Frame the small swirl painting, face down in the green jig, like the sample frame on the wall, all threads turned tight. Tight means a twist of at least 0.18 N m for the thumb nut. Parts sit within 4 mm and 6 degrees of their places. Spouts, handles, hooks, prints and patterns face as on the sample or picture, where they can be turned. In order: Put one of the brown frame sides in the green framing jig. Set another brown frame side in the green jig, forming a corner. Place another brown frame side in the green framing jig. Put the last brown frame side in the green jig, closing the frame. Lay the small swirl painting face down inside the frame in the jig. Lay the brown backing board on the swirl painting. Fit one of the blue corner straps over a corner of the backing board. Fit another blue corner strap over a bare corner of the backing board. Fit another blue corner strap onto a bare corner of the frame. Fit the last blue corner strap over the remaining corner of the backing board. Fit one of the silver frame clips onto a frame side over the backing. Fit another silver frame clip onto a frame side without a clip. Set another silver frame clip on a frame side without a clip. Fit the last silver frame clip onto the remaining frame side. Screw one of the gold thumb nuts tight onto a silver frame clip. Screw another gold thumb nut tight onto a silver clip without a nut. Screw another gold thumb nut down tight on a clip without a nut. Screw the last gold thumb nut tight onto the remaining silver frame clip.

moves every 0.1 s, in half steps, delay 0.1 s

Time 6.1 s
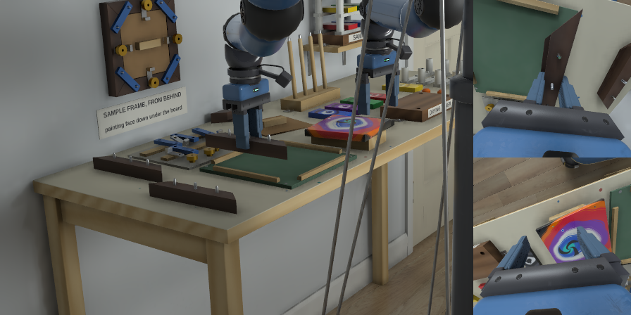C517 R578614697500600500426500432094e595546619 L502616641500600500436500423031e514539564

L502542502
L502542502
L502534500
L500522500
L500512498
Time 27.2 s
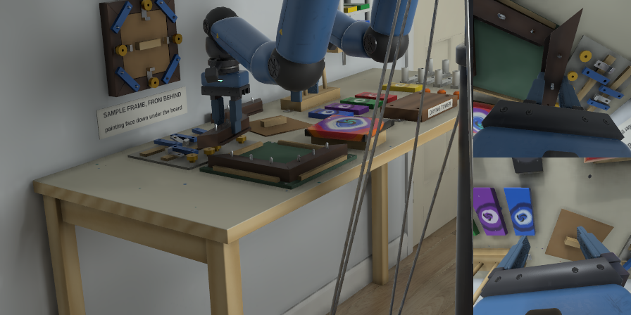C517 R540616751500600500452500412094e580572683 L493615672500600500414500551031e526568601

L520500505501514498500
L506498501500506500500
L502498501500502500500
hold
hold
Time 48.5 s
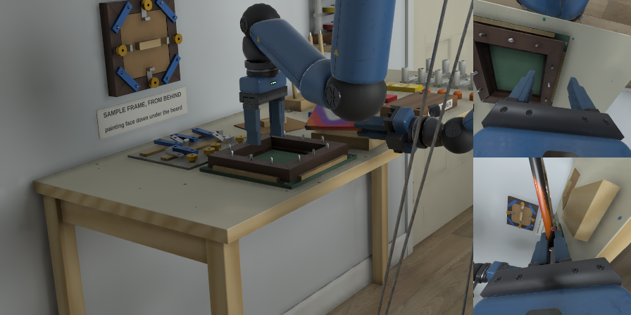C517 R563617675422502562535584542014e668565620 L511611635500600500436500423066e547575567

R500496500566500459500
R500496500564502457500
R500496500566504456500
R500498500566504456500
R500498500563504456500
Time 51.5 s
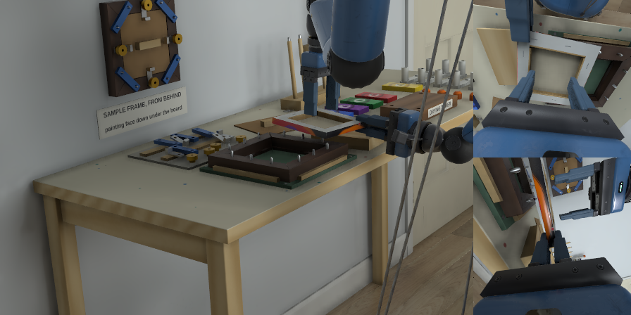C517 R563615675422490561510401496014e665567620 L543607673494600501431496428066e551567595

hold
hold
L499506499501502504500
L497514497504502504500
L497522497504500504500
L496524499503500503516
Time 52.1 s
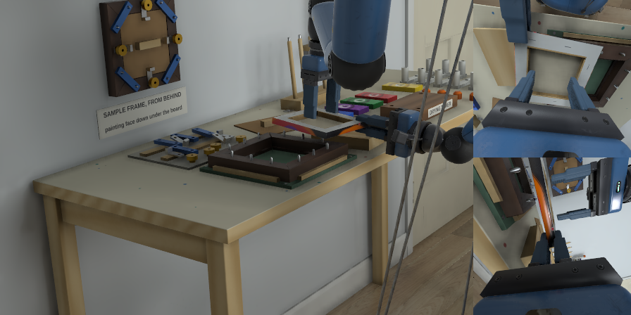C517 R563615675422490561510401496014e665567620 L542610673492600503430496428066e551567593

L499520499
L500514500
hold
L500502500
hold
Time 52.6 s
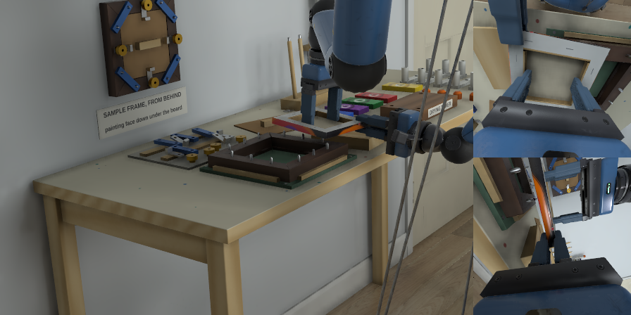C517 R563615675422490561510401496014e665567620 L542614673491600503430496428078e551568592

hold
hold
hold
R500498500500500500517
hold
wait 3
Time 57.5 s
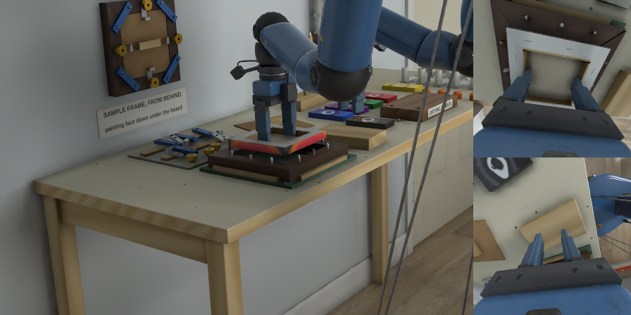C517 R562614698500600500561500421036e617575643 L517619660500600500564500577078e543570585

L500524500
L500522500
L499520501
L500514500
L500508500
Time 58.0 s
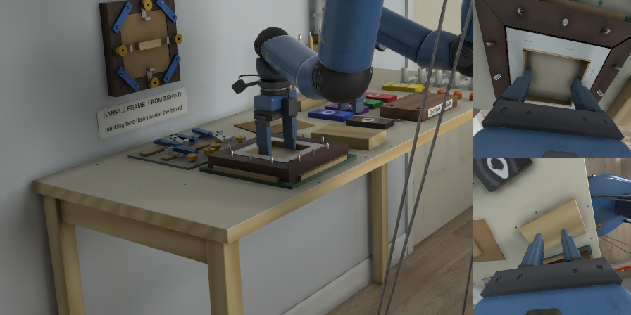C517 R562614697500600500561500421036e617575643 L517627660500600500564500577078e543571584

hold
hold
hold
L500502500503500500490
L500502500503500500490
L500502500501500499490
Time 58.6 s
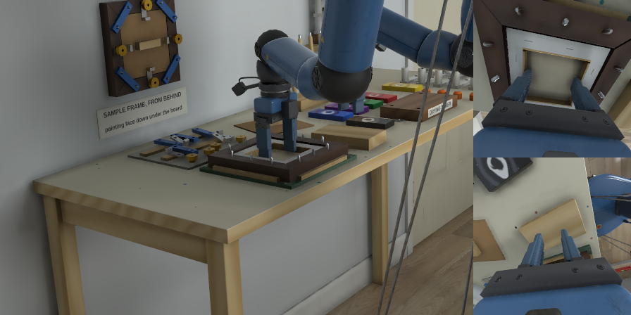C517 R562614697500600500561500421036e617575643 L517627660499600500564500577078e543571584

hold
L500502500500500500496
L500500500
L500494500
L501486499
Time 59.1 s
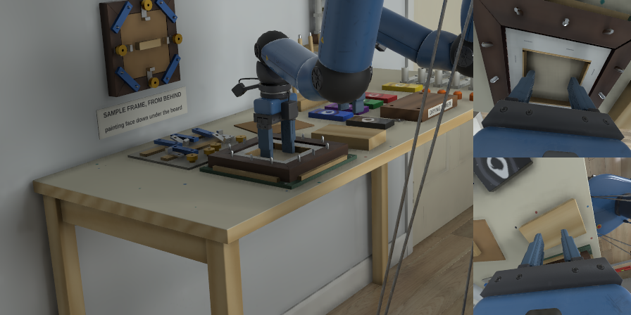C517 R562614697500600500561500421036e617575643 L517628660500600501564500577066e543571584

L501474499
L500458500
L493452490500496500500
L482458473500492500500
L468472450500488500500
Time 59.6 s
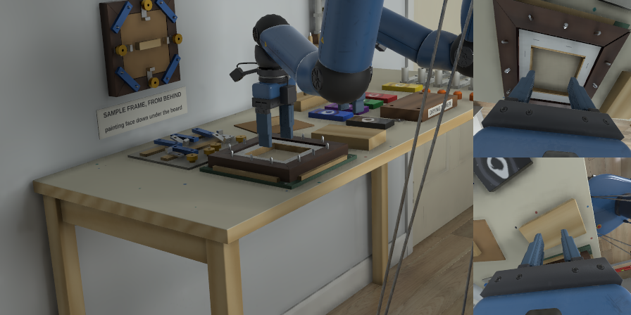C517 R562614698500600500561500421036e617575643 L516618658499600501562500578066e543571583

L456486429500484500500
L446494413500480500500
L439496406499478499500
L438496404499476499500
L439498403499476501500
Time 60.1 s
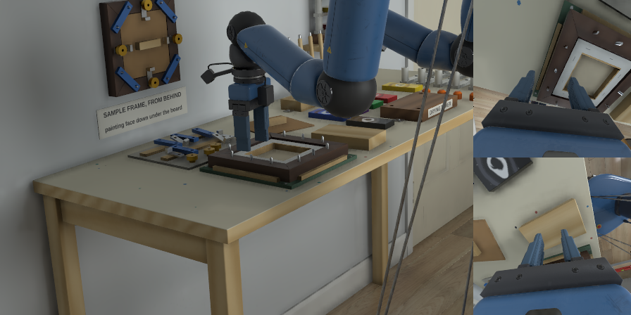C517 R562613697500600500561500421036e617575643 L502615636500600501547499588066e544574571

L439498403499476501500
L439496403497476500500
L438496404497476500500
L439498406499476501500
L443498413499478501500
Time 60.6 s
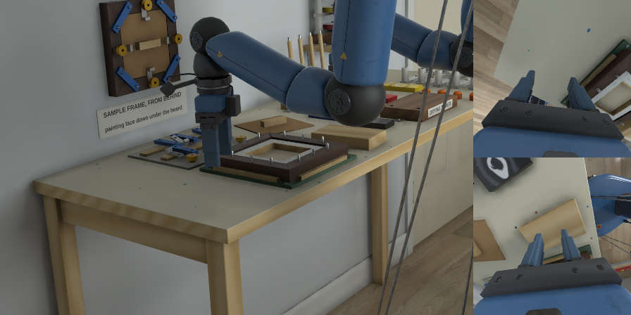C517 R562613697500600500561500421036e617575643 L486614610500600501526499597066e546575561

L453498426499482501500
L465498447499488501500
L481498471499494501500
L490498487
L496500496500498500500
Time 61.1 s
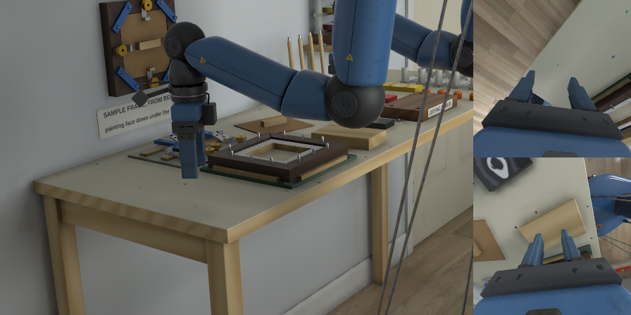C517 R562613697500600500561500421036e617575643 L476613595500600500514500599066e545575559

hold
hold
hold
B501499499
B507497497
B514493494
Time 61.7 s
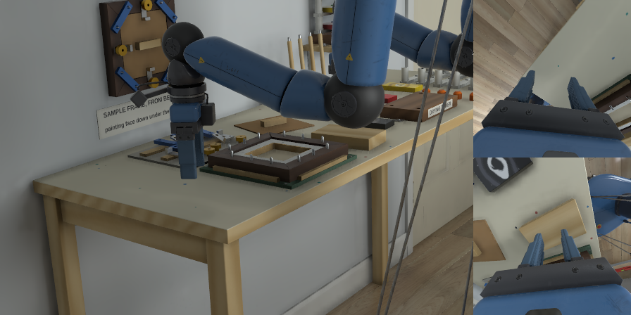C517 R562613698500600500561501421036e617575643 L476613595500600501513500599066e545575559

R499502504 B522490492
B528487489
B532485487
B533484486
B534484486
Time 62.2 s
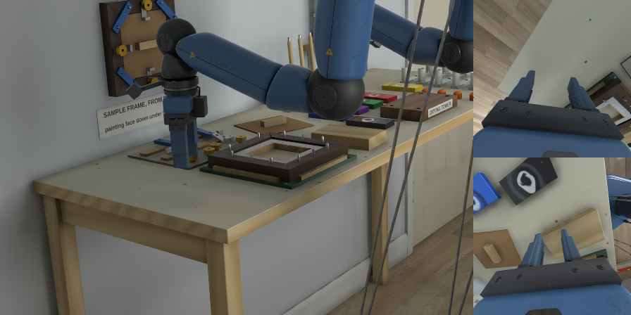C517 R561614714500600500558500418036e615575655 L471614615500600500517500598066e539575574

B532485487
L501498499 B529487488
B524489490
B518492493
L500498497500500500500 B511495496
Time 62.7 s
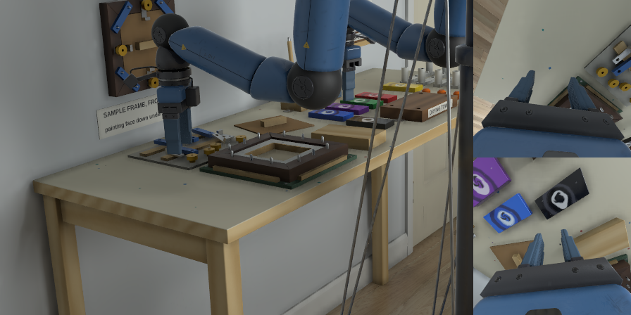C517 R561614733500600500554500416036e612575672 L467614638500600500522500598066e533575595

L501498496
hold
hold
hold
hold
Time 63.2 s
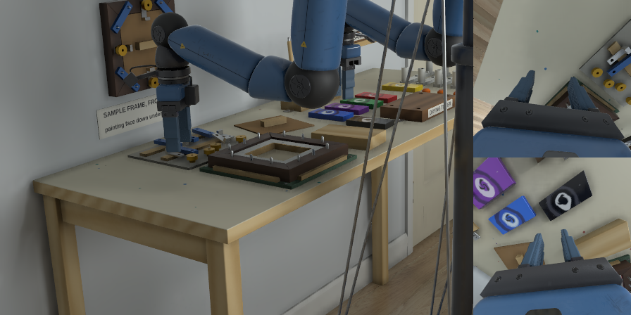C517 R562613734500600501554501416036e612575675 L467613639500600500522500598066e532575598

hold
hold
hold
hold
R493498499
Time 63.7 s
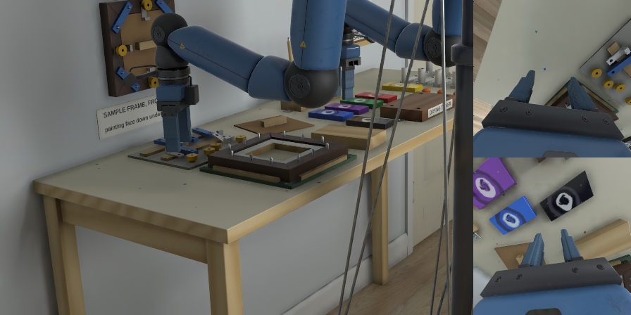C517 R562614735500600500554500416036e612575675 L466613640500600500522500598066e532575599

R482500503
R458504512
R435504518
R412506519
R398506521
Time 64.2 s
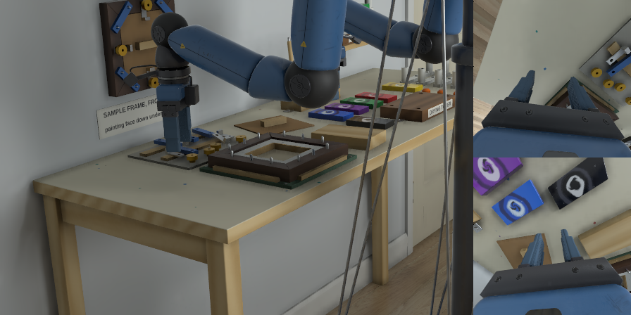C517 R550614737500600500554500416036e606573680 L466613640500600500522500598066e532575599

R393506524
R395504524
R411504521
R429504515
R455502509
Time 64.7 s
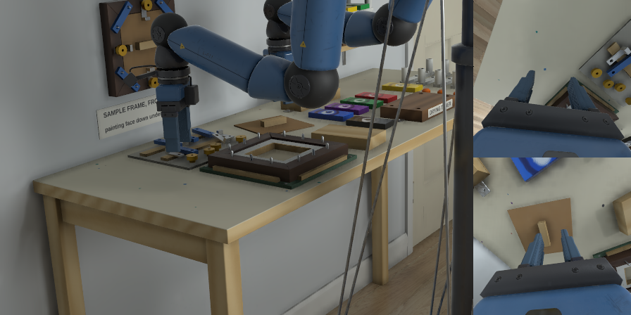C517 R523616743501600500554500416036e587564692 L466614640500600500522500598066e532575599

R478500505
hold
hold
hold
hold
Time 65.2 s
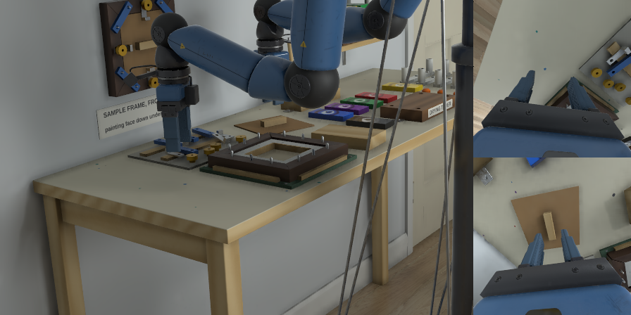C517 R519616744500600500554500416036e582561695 L466613640500600500522500598066e532575599

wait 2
R499506502
R500516503
R499534504
R498550506500502500500
R499550504
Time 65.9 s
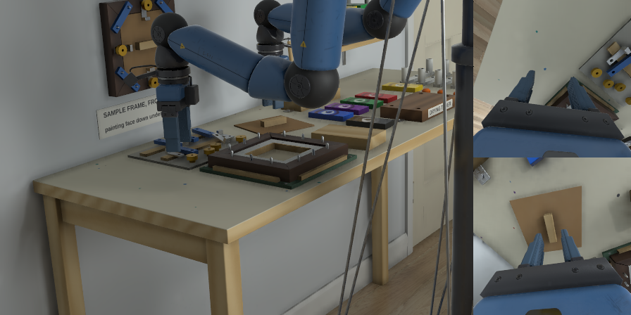C517 R519621745500600500554500416036e582560695 L466613640500600500522500598066e532575599

R500542503
R500528503
R502514501
R500504500
hold
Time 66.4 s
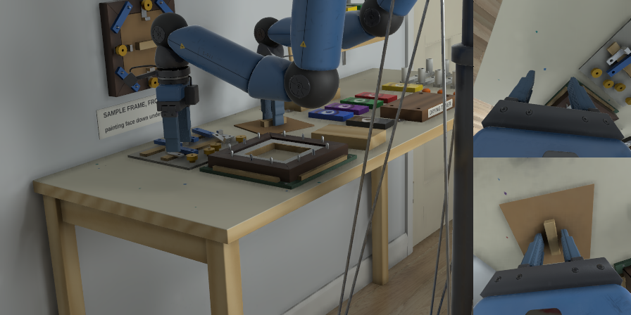C517 R518631746500600500553500415036e580559696 L466613640500600500522500598066e532575599

hold
R500500500500500500464
hold
hold
hold
hold
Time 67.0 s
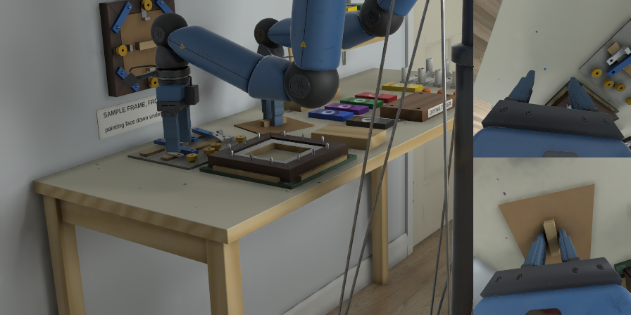C517 R518631746500600500553500415022e580559696 L466613640500600500522500598066e532575599

hold
hold
hold
R501490498
R501478498
R501458496
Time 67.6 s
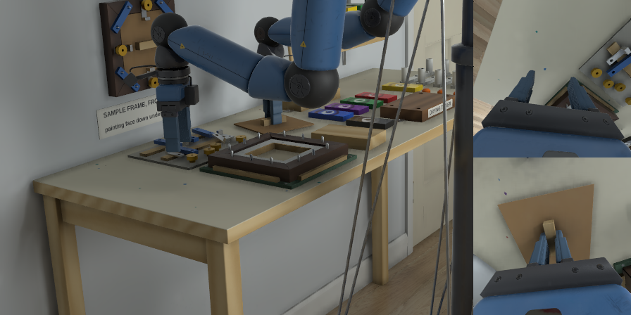C517 R519629745500600500553500415017e580559696 L466613640500600500522500598066e532575599

R499444489500498500500
R500446466500496500500
R500458442498494499500
R499476412498490499500
R499492391500488500500
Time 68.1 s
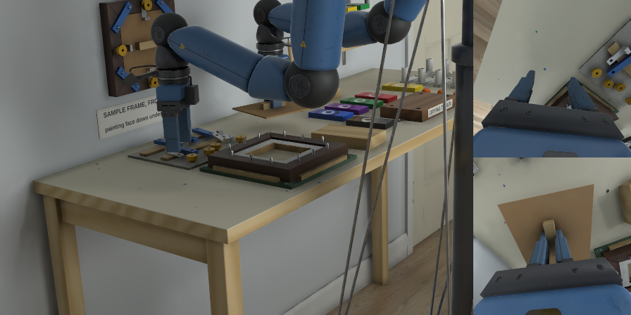C517 R518617736500600500556500417017e583563691 L466613640500600500522500598066e532575599

R499500381500488500500
R499500378498488499500
R499500378498486499500
R499500378499486502500
R501500377499486502500
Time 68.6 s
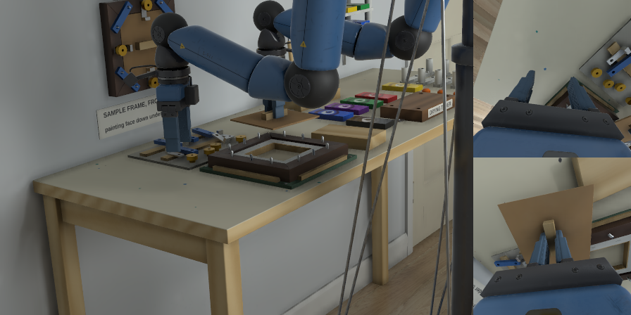C517 R518617703500600501566500425017e591570676 L466613640500600500522500598066e532575599

R501500377498488499500
R499500378498488499500
R498500382499486502500
R498502395499488502500
R499502412498492499500
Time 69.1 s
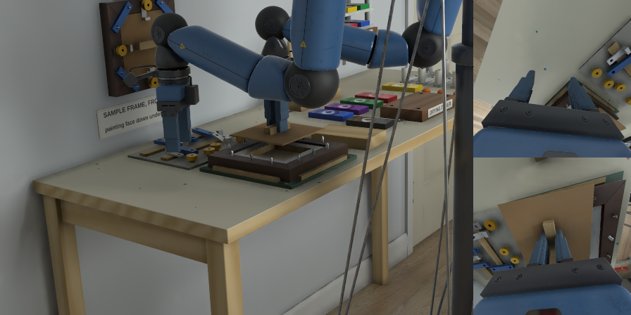C517 R518617670500600501575501434017e597572666 L466613640500600500522500598066e532575599

R499500443498494499500
R498498472
hold
R500500497
hold
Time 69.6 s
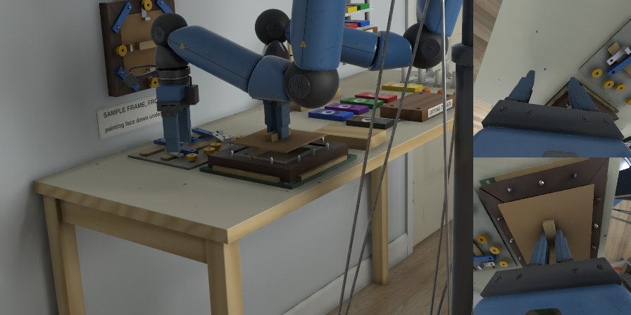C517 R518617659500600500577500436017e596572663 L466613640500600500522500598066e532575599

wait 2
R500506500
R499514502
R499522502
R497528500
R498522499
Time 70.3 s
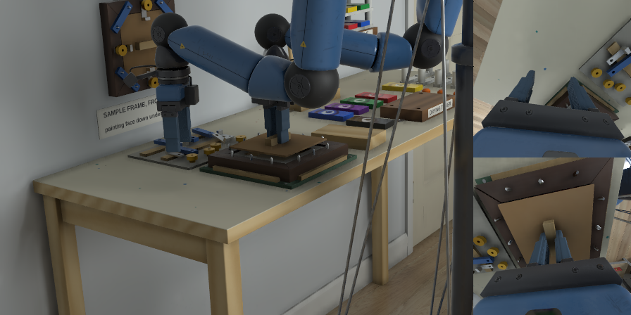C517 R518620659500600500577500436017e597572663 L466613640500600500522500598066e532575599

R500512500
hold
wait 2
R500500500
R500502500
hold
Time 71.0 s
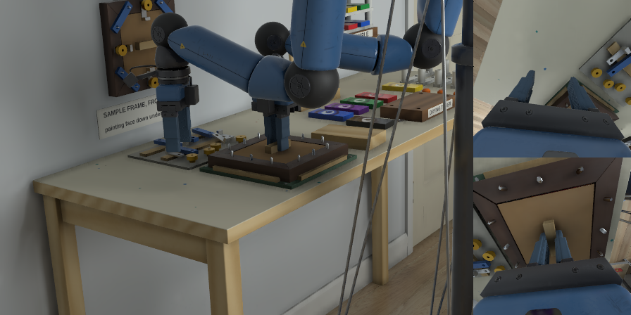C517 R517623659500600500577500436017e597572663 L466613640500600500522500598066e532575599

hold
R500502500500500500515
hold
hold
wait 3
R500498500 L500500500500500500526
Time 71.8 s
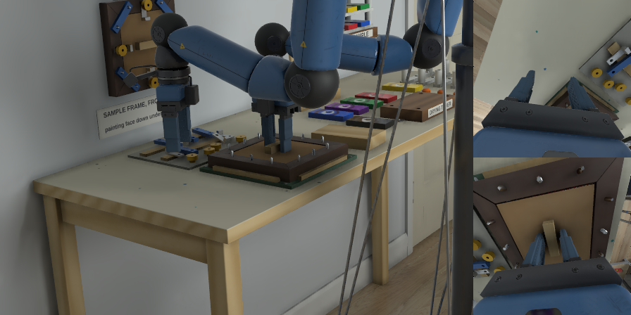C517 R517624659500600500577500436032e597572663 L466613640500600500522500598066e532575599

R500490500 L499500507500496500500
R500480500 L496500520500490500500
R499468502 L491502548500476500500
R507462504 L486504575500462500500
R552472519 L482504598500452500500
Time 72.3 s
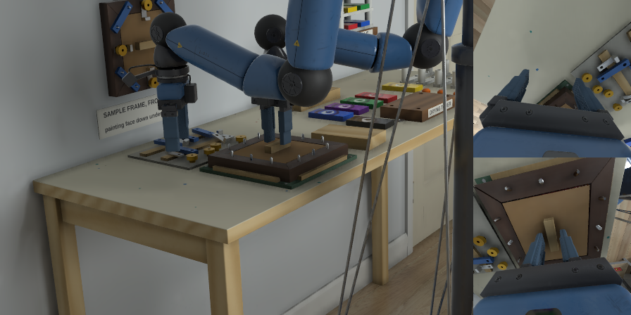C517 R518618659500600500577500436032e596572663 L465614647500600500509500600092e529575601

R601486536 L479504611500444500500
R623494545 L479504619500438500500
R624496543 L480504622502438501500
R621498540 L478504621502438501500
R619498539 L478504615502440501500
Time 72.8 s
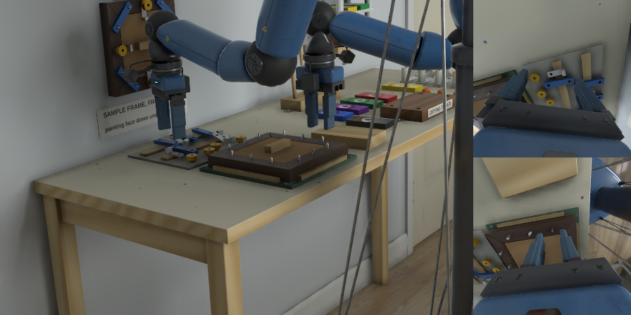C517 R545615669499600500577500436032e619576664 L459616679500600499455501589092e515568619

R618498541 L479504598502448501500
R615498541 L485502579503458500500
R605498535 L491500550503474500500
R587498527 L495500525502488501500
R557498517 L496500507500494500500
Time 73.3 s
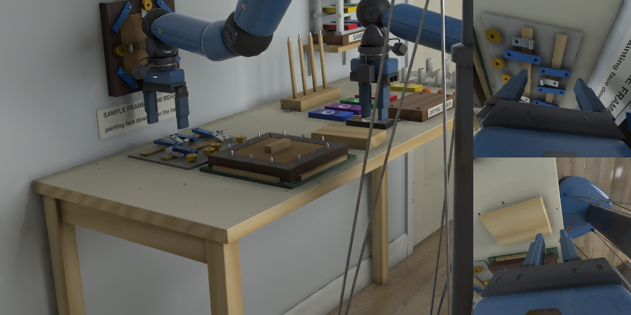C517 R575614680500600500577500436032e648572655 L455617700500600500425500566092e505557637

R529500509
R512500505
hold
hold
hold
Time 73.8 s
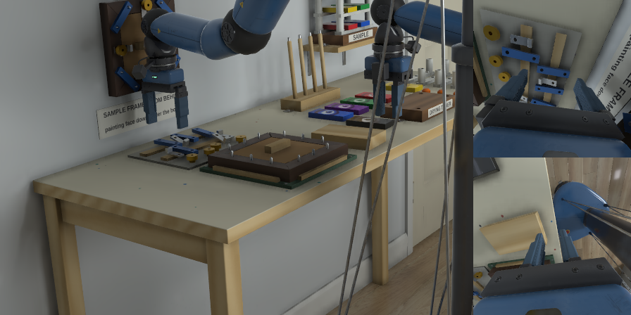C517 R581614682500600500577500436032e653569650 L455617701500600500424500565092e504556638

hold
L500506500
L499514502
L497528503500502500500
L496540505
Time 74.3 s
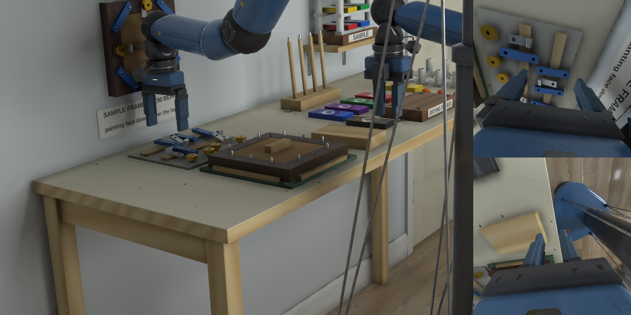C517 R581614682500600500577500436032e653569650 L455619701500600500424500565092e504555639

L496544505
L496538505
L499526502
L500512500
L501502498
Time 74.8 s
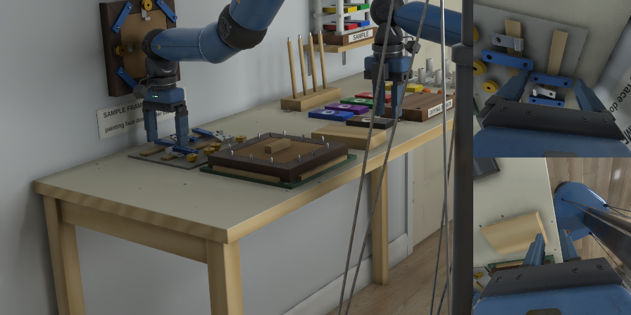C517 R581614682500600500577500436032e653569650 L454629702500600500424500565092e503553641

hold
L500498500502500501460
L500500500502500501460
L500502500500500500460
L500500500
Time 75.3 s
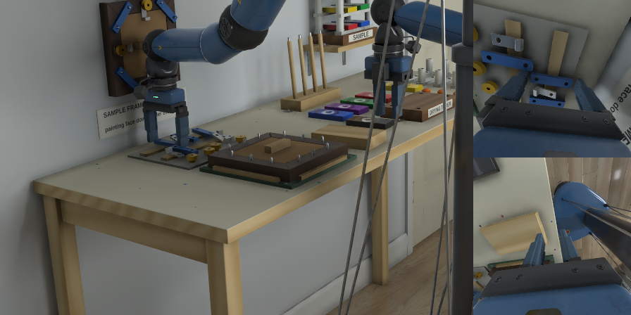C517 R581614682500600500577500436032e653569650 L454629702500600500424499565092e503554640

L500498500500500500460
L500498500500500500460
L501500498500500500490
L500500500500500500490
L500500500500500500490
hold
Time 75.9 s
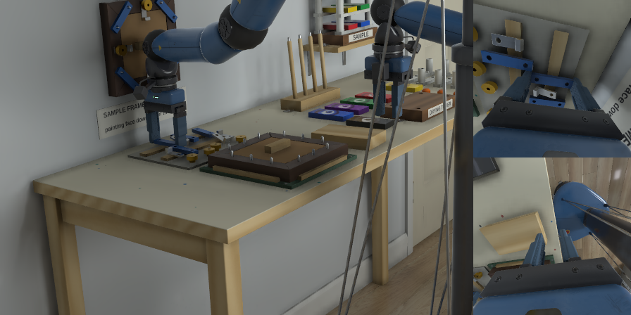C517 R581614682500600500577500436032e653569650 L454629702500600500424500566078e503554640

hold
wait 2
L500492500
L501480498
L507464492500504500500
L514452483500508500500
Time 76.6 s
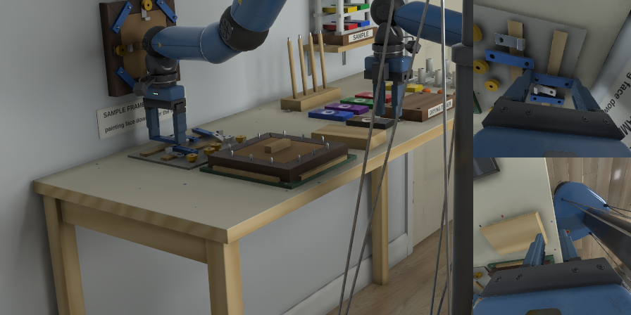C517 R581614682500600500577500436032e653569650 L454626702500600500425499566078e503554640

L530458465500516500500
L547472445498526499500
L563488427498536499500
L570496415498542499500
L575500409498544499500
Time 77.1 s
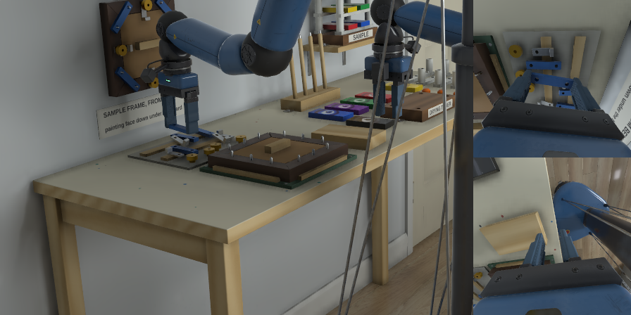C517 R581614682500600500577500436032e653569650 L466618688500600501442499582078e513565627

L577502410500544500500
L577502410500544500500
L574502414498542499500
L564502426498536499500
L551502441498528499500
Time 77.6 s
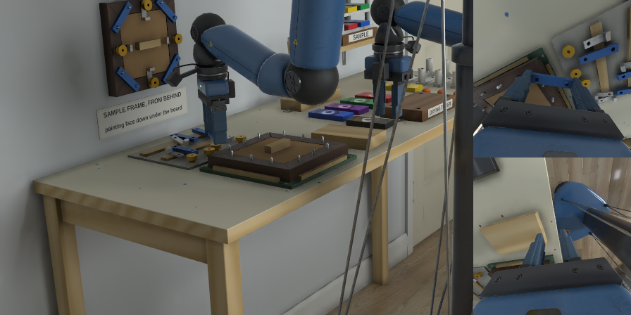C517 R581614682500600500577500436032e653569650 L486617664500600501479499598078e532575603

L533502462498518499500
L516502482500510500500
L505500494
hold
hold
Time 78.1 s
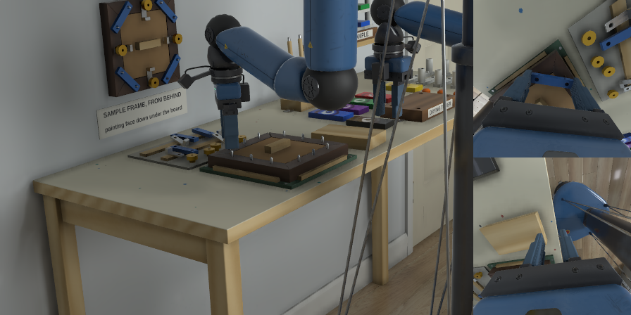C517 R581614682500600500577500436032e653569650 L492618657500600501491499600078e539576594

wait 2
L500504500
L500508500499500502500
L500514500
L500518500
L500518500
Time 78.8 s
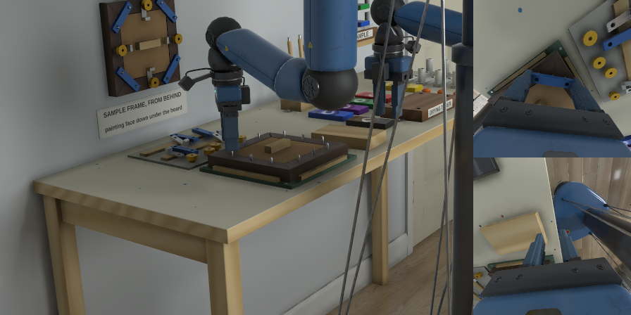C517 R581614682500600500577500436032e653569650 L492619657499600500491500600078e539576594

L500518500
L500518500
L500514500
L500512500
hold
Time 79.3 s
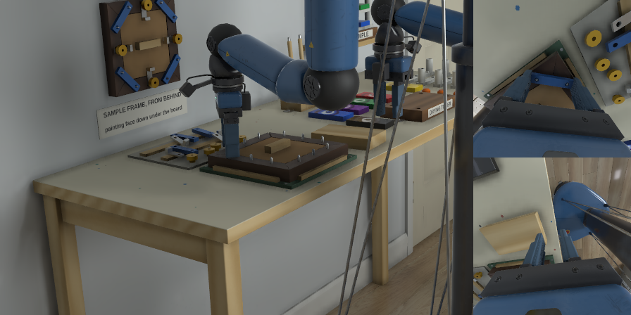C517 R581614682500600500577500436032e653569650 L492623657499600500491500600078e540576593

hold
hold
L500506500
L500510500
L500512500
L498514499
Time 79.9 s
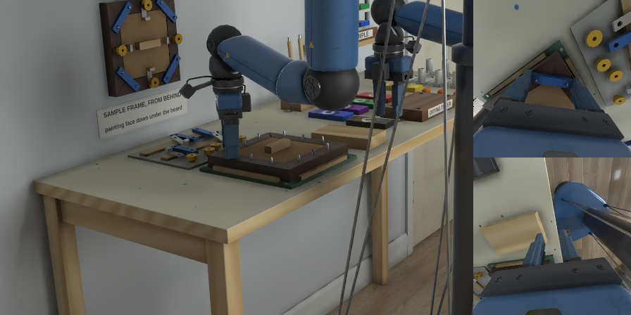C517 R581614681500600500577500436032e653569650 L492623657499600500491500600078e540576593

L498510499
L498508499
L500506500
L500502500
hold
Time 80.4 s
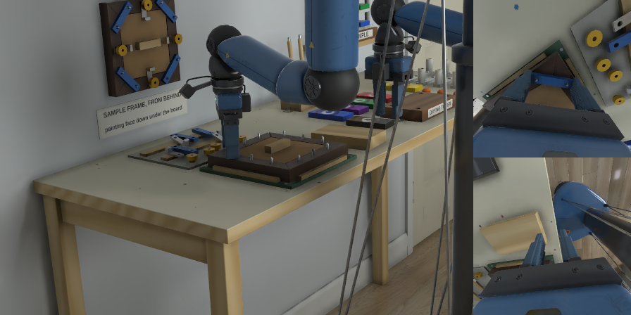C517 R581614682500600500577500436032e653569650 L492623657499600500491500600078e540576593

hold
R500500500 L500502500500500500510
hold
hold
hold
hold
